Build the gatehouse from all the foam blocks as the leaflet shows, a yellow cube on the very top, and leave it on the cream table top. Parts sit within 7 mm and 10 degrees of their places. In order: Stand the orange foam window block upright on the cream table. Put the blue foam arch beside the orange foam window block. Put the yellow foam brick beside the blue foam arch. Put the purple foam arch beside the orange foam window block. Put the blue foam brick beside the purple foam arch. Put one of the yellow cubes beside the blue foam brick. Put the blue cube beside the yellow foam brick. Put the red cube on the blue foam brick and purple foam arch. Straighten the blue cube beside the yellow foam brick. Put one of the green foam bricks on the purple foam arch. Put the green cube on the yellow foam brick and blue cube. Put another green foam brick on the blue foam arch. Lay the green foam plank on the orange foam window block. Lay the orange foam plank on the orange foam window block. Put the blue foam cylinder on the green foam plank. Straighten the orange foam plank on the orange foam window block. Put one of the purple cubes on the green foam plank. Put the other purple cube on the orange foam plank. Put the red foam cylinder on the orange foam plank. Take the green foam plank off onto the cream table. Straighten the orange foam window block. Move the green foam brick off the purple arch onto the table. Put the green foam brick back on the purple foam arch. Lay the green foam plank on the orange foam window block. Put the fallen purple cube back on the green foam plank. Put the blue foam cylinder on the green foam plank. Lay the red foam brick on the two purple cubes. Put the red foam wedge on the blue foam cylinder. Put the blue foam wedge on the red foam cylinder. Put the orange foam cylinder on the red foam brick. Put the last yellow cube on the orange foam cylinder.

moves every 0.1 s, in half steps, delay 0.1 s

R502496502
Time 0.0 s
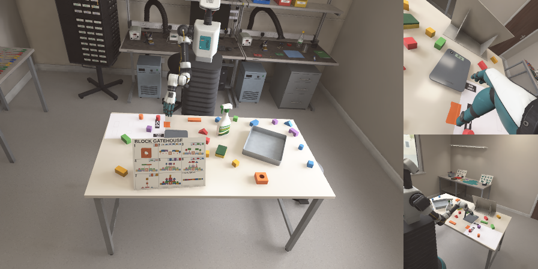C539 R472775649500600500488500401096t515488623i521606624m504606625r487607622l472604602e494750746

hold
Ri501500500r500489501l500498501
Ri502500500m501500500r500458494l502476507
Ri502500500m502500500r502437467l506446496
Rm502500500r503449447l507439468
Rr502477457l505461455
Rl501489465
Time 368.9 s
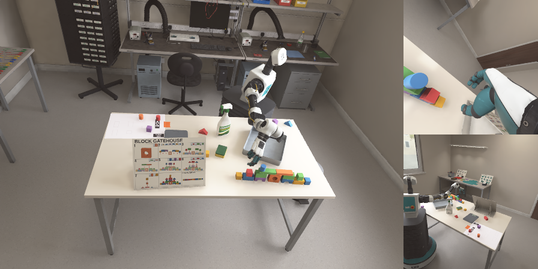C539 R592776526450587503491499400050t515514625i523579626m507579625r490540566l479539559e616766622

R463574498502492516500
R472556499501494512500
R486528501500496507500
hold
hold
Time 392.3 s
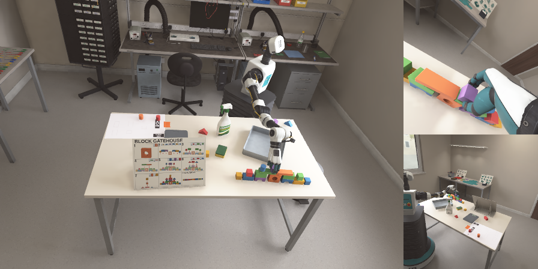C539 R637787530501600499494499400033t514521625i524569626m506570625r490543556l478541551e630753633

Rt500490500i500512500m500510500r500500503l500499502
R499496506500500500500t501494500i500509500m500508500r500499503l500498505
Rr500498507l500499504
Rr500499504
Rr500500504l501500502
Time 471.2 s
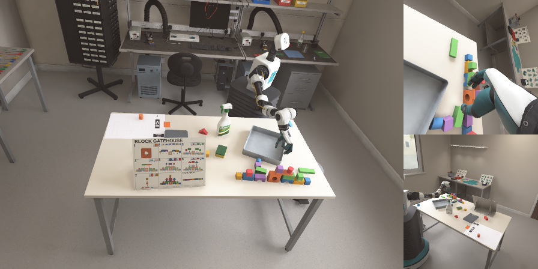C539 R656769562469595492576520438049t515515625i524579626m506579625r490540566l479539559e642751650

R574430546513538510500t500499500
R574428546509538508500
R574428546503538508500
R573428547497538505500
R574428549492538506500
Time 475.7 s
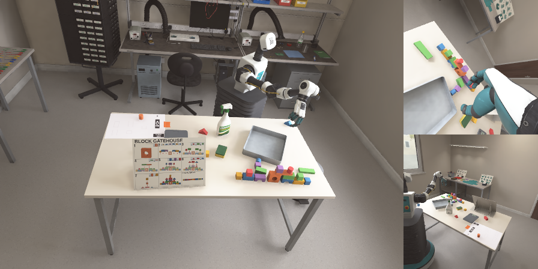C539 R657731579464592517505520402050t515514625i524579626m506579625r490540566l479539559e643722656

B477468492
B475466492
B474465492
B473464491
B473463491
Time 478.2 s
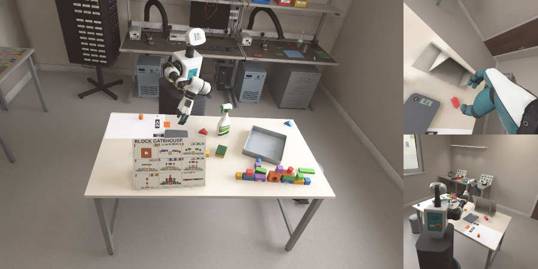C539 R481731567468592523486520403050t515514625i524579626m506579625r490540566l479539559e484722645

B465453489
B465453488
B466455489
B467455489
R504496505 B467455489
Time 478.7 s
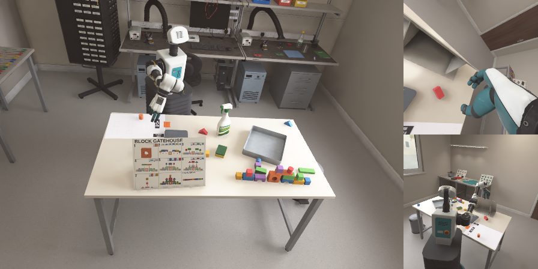C539 R446731568469592524483520404050t515514625i524579626m506579625r490540566l479539559e450722646

B467455489
B468457489
B468457490
B469459490
B470460490
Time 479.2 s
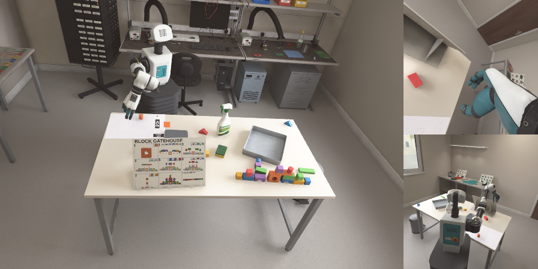C539 R408731571470592526479520404050t515514625i524579626m506579625r490540566l479539559e418722649

B470460490
B472461491
B473463491
B473464491
B474465491
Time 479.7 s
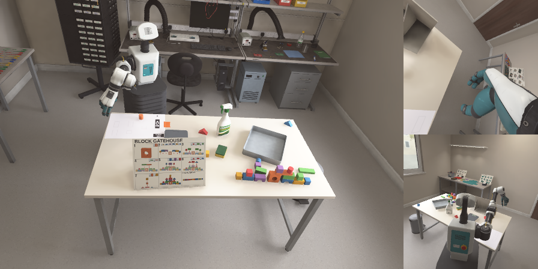C539 R377731575471592527475520405050t515514625i524579626m506579625r490540566l479539559e389722652

B475466492
B476468492
B477469493
B479471493
B480472493
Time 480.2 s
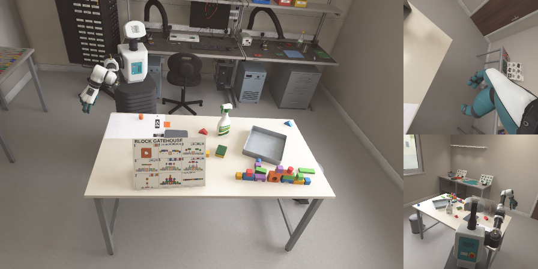C539 R353731579472592527473520406050t515514625i524579626m506579625r490540566l479539559e366722656

B481474494
B482475494
B483477495
B484479495
B486481495
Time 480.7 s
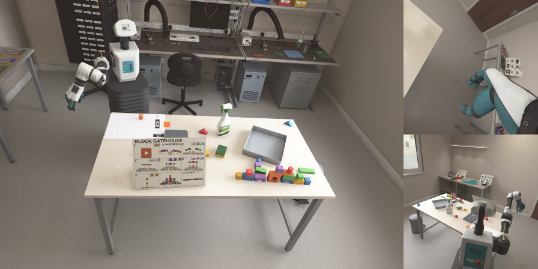C539 R331731583473592528471520406050t515514625i524579626m506579625r490540566l479539559e348722659

B487483495
B488484496
B490486497
B492488497
B492489498
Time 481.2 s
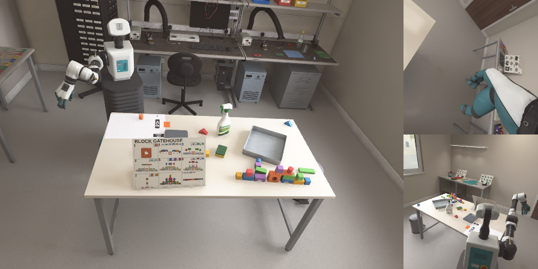C539 R320731585473592528470520407050t515514625i524579626m506579625r490540566l479539559e337722661

B493491498
B495494498
B497496499
B498497500
hold
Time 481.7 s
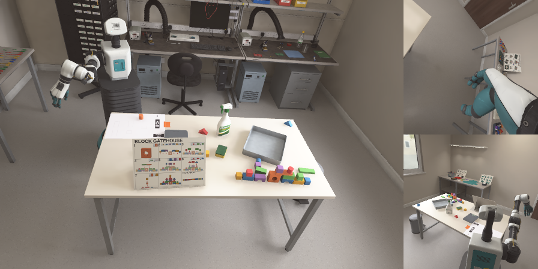C539 R315731586473592529469520407050t515514625i524579626m506579625r490540566l479539559e332722662

hold
hold
hold
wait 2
B500498501
B500495503
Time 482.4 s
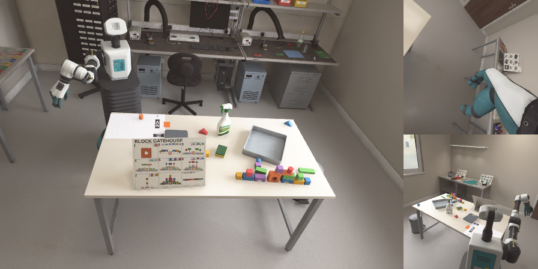C539 R314731586473592529469520407050t515514625i524579626m506579625r490540566l479539559e332722662

B500492505
B500489507
B501487509
B501484511
B501481513
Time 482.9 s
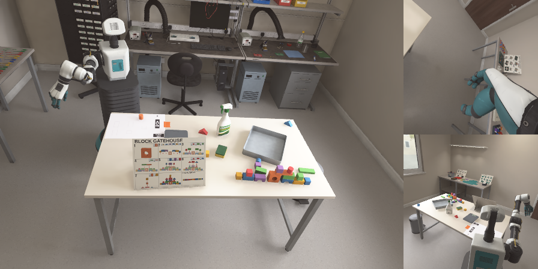C539 R314731583472592528471520406050t515514625i524579626m506579625r490540566l479539559e330722659

B501478515
B501475516
B501473518
B501470520
B502467522
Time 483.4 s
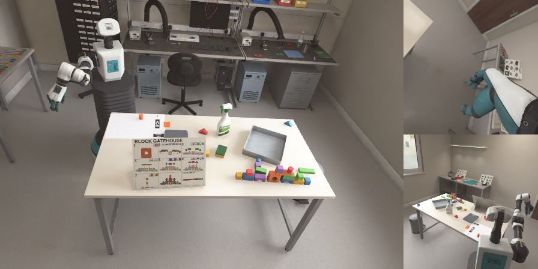C539 R314731574470592526477520405050t515514625i524579626m506579625r490540566l479539559e325722652

B502465524
B502463525
B502460526
B503457528
B503455530
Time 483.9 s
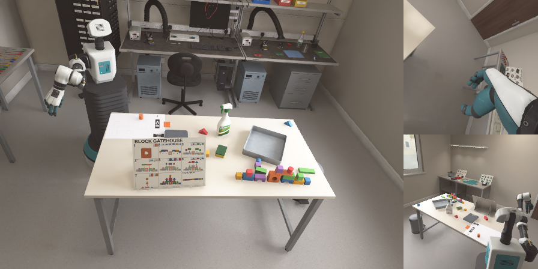C539 R315731564468592523485520403050t515514625i524579626m506579625r490540566l479539559e319722640

B503454531
B503451533
B503450534
B503447536
B504446536
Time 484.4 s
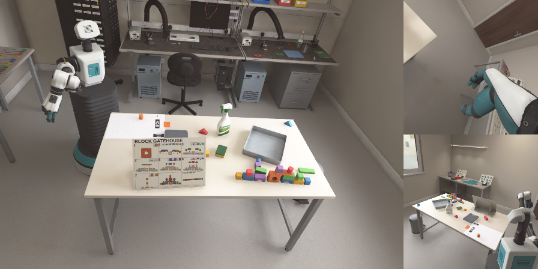C539 R318731549466592520497520402050t515514625i524579626m506579625r490540566l479539559e312722625

B504444538
B504442539
B504440540
B504439540
B504438541
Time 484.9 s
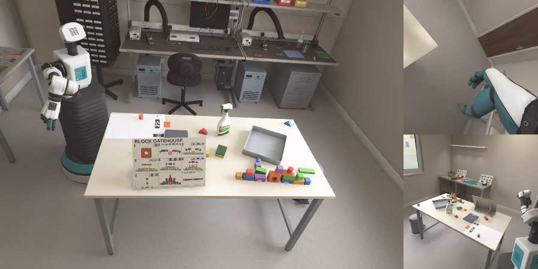C539 R323731531463592515511520403050t515514625i524579626m506579625r490540566l479539559e307722606

B504436543
B505436543
B505435544
B505433545
B505432546
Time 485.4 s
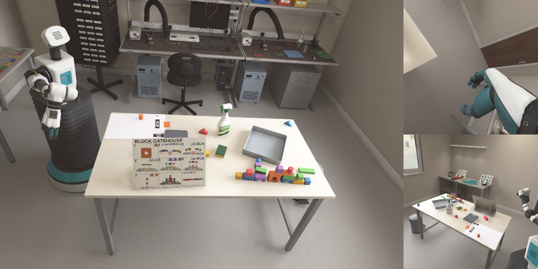C539 R334731512461592508527520406050t515514625i524579626m506579625r490540566l479539559e305722584

B505432545
B505432545
B505431546
B505432546
B505430547
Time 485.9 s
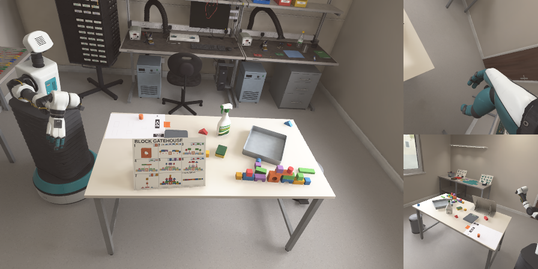C539 R345731496461592502541520411050t515514625i524579626m506579625r490540566l479539559e306722561

B505431546
B505431546
B505432546
B505432546
B505432545
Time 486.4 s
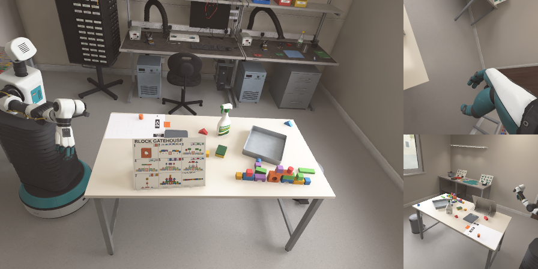C539 R360731480461592496555520419050t515514625i524579626m506579625r490540566l479539559e311722538

B505433545
B505433545
B505434544
B505434544
B505436543
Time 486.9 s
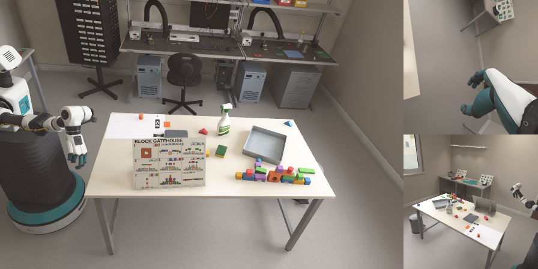C539 R379731467462592489569520430050t515514625i524579626m506579625r490540566l479539559e319722517

B505437542
B504438541
B504440541
B504441540
B504443538
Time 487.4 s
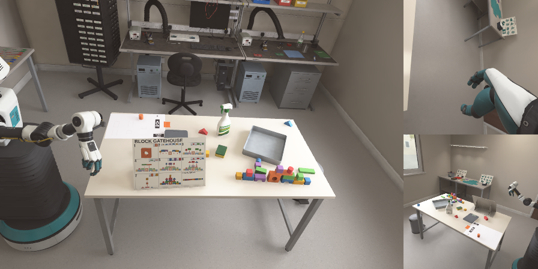C539 R395731459464592484578520440050t515514625i524579626m506579625r490540566l479539559e330722499

B504444537
B504446536
B503448535
B503450534
B503452533
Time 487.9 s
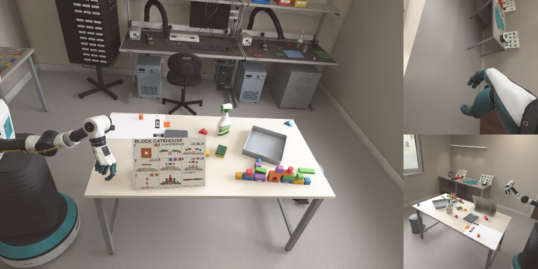C539 R412731454466592479585520451050t515514625i524579626m506579625r490540566l479539559e342722485

B503454531
B503456529
B502459527
B502462526
B502463525
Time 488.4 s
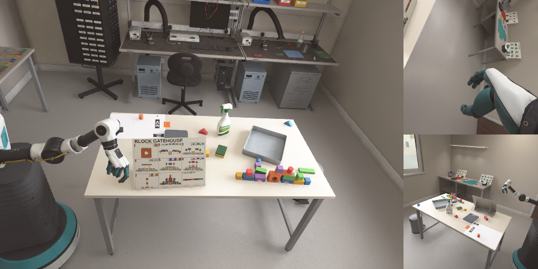C539 R425731451469592476590520461050t515514625i524579626m506579625r490540566l479539559e352722475

B502466523
B501468521
B501471519
B501474518
B502477516
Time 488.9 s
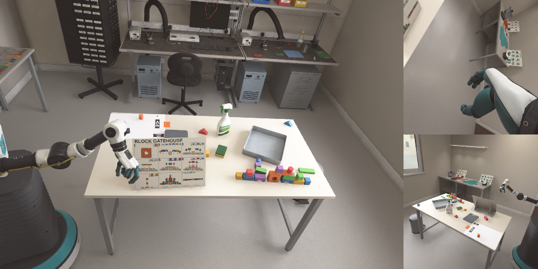C539 R436731450471592473593520468050t515514625i524579626m506579625r490540566l479539559e360722468

B501479513
B501482511
B501485510
B501488509
B500491507
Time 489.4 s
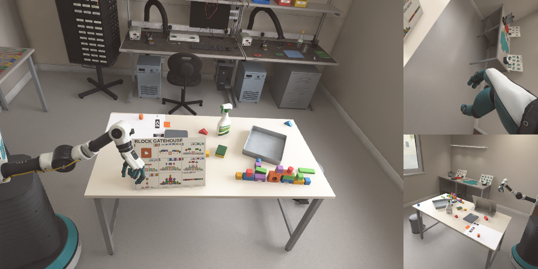C539 R442731450472592472594520472050t515514625i524579626m506579625r490540566l479539559e365722465

B500494504
B500496502
hold
hold
hold
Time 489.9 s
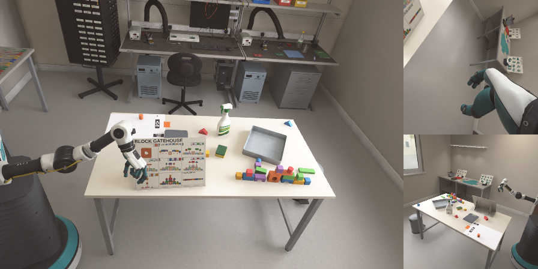C539 R443731450473592472594520473050t515514625i524579626m506579625r490540566l479539559e366722464

hold
hold
B501497502
B501493504
B502488507
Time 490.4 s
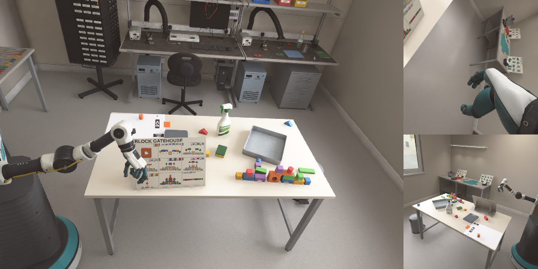C539 R444731450473592471594520474050t515514625i524579626m506579625r490540566l479539559e367722464

B503485509
B504481511
B505477513
B506473515
B507470517
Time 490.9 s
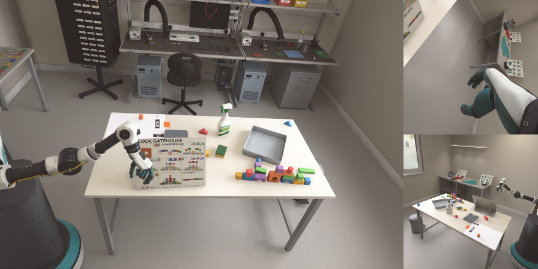C539 R453731449474592470596520478050t515514625i524579626m506579625r490540566l479539559e374722460

B508466519
B508463522
B509459524
B510456526
B511453527
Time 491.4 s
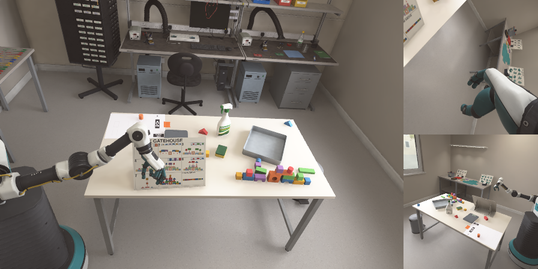C539 R466731450477592468597520485050t515514625i524579626m506579625r490540566l479539559e388722454

B512449529
B513446531
B513444533
B513442534
B514439535
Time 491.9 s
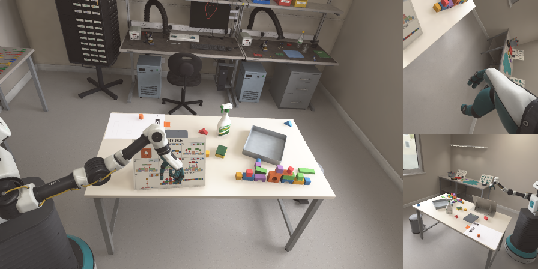C539 R489731453481592466598520498050t515514625i524579626m506579625r490540566l479539559e409722448

B515436537
B516434538
B517433539
B517431540
B517430541
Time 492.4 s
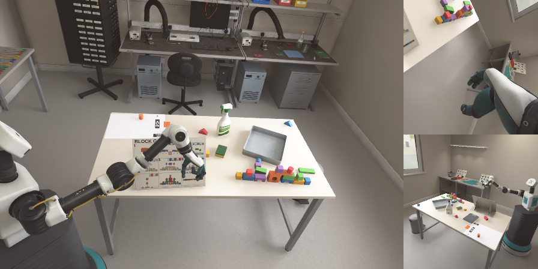C539 R512731458485592464597520510050t515514625i524579626m506579625r490540566l479539559e436722443

B517428542
B518428542
B518427542
B518426543
B518425544
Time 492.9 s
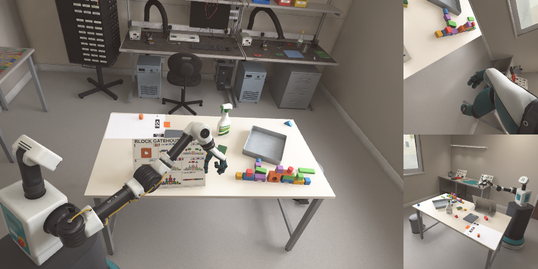C539 R539731469491592462595520525050t515514625i524579626m506579625r490540566l479539559e465722442

B519424544
B519424544
B519424544
B518425544
B518426543
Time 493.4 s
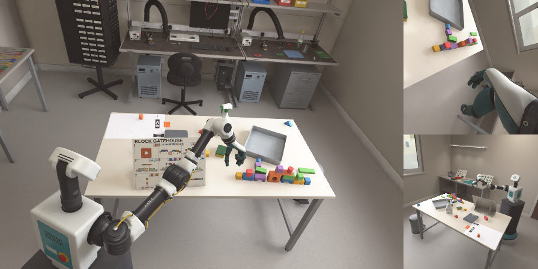C539 R566731487498592461589520541050t515514625i524579626m506579625r490540566l479539559e496722447

B518426543
B518428542
B517429541
B517431540
B516432540
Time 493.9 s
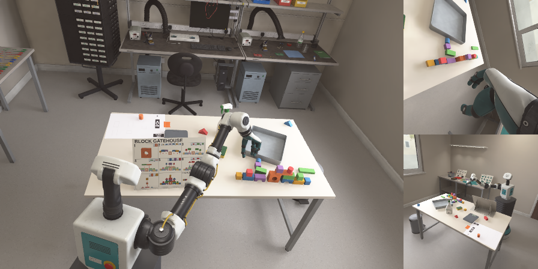C539 R587731505504592461582520554050t515514625i524579626m506579625r490540566l479539559e524722455

B516433539
B516434538
B515437536
B514440535
B514442534
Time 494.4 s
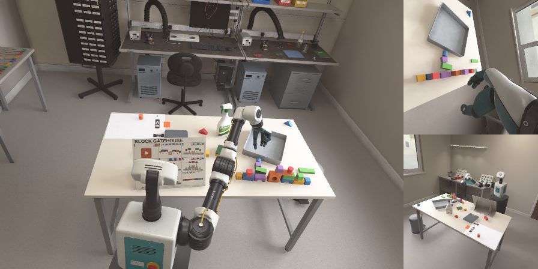C539 R603731524509592462574520565050t515514625i524579626m506579625r490540566l479539559e547722466

B513445532
B512447530
B511451528
B511454527
B510457526
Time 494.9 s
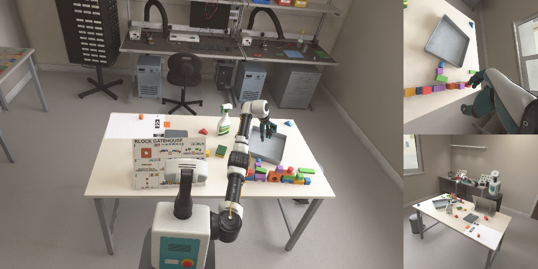C539 R613731539512592463567520571050t515514625i524579626m506579625r490540566l479539559e565722477

B509460523
B508464521
B507467519
B506470517
B506474514
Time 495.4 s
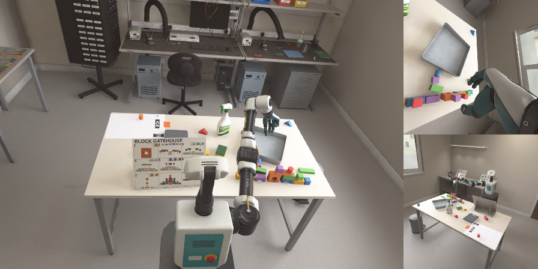C539 R620731551515592464562520576050t515514625i524579626m506579625r490540566l479539559e576722486

B505478513
B504483510
B503486508
B502490506
B501494504
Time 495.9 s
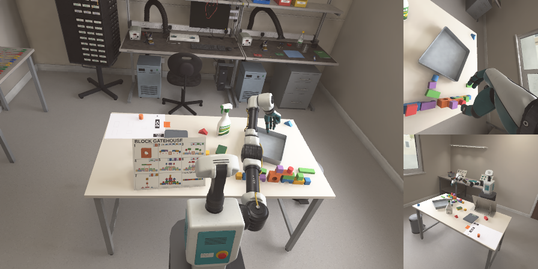C539 R623731557517592464559520578050t515514625i524579626m506579625r490540566l479539559e582722490

hold
hold
R498522489
R503552484
R507588481
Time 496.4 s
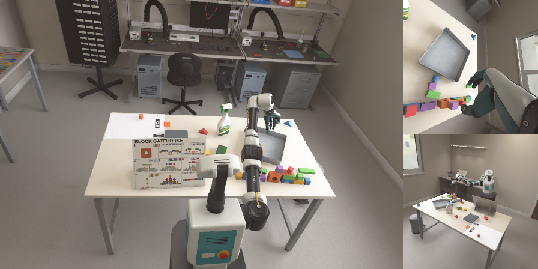C539 R623735556517592464559520579050t515514625i524579626m506579625r490540566l479539559e583729491

R508600479500502500500
R504608474
R503610472500502500500
R505610472
R507612473500502500500
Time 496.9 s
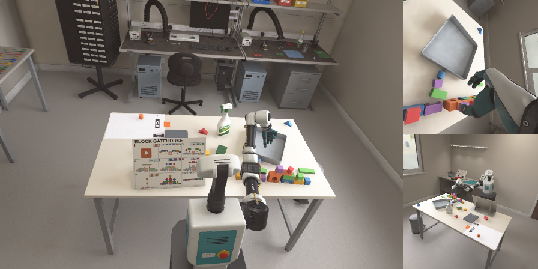C539 R624761551517592464559519578050t515514625i524579626m506579625r490540566l479539559e586757486

R506612475
R504610474500502500500
R504606476
R504598476
R503578480
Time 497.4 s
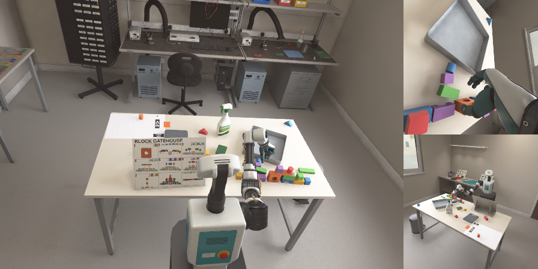C539 R626790545516592464560519577050t515514625i524579626m506579625r490540566l479539559e590777476

R503558484
R501530492
hold
hold
hold
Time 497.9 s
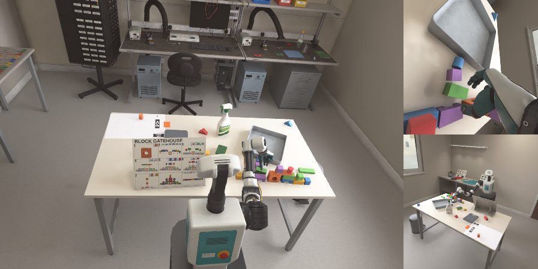C539 R627796544516592464560519577050t515514625i524579626m506579625r490540566l479539559e591782472

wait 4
R498494500
hold
hold
hold
R502488490501492504500t500494500i500506500m500506500
R505478483504484511500t500482500i500518500m500518500
R513466474506474515500
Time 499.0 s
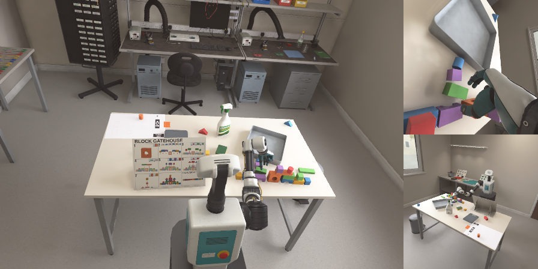C539 R627794542514593467554521581073t515503625i524591626m506591626r490540566l479539559e593782471

R514460468507468519500
R514458466506464521500
R514456466506464521500
R514456468506464521500
R514456468506464521500
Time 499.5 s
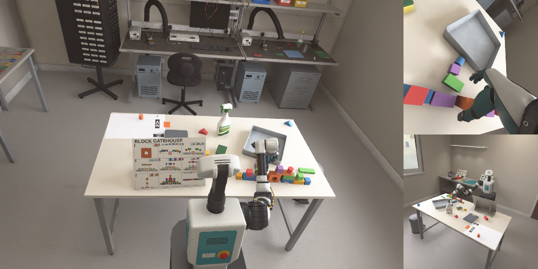C539 R631786536508596474528522593086t515496625i524597626m506597625r490540566l479539559e611781463

R514458466506464521500
R516458466508464524500
R516458466508464524500
R514458468506466523500
R511462471505470519500
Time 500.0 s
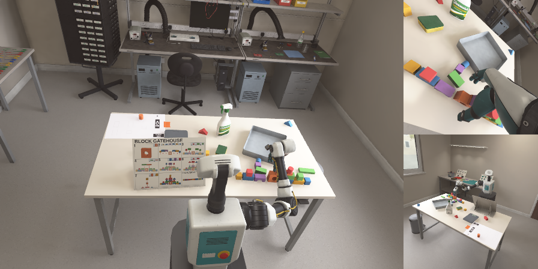C539 R634776528497598481492519598086t515496625i524597626m506597625r490540566l479539559e636770448

R508466479505476517500
R504478487504486511500
R501488494503494507500
hold
hold
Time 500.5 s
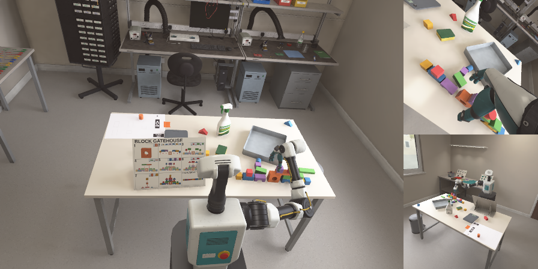C539 R635773526493598483482516597086t515496625i524597626m506597625r490540566l479539559e644762442

hold
B501497505
B506491519
R500498498 B512483537
B517477552
B519474559
